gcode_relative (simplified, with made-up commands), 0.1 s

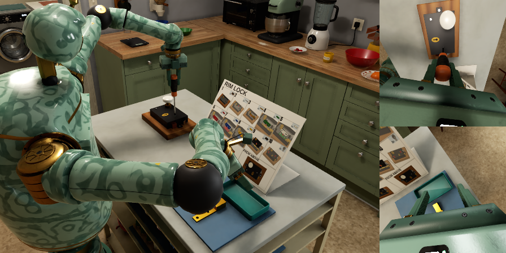R 540 -142 174, 58 1 -81, 0 -100 -1, 70. L 469 463 236, 0 -1 -100, 100 2 0, 28. Base. Camera 188 -811 797, 23 82 -52, 96 -27 0

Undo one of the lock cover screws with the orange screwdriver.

T2 G91 G1 X0.2 Y0.0 Z4.0 A0.2 B-0.4 C-2.0 S0.0
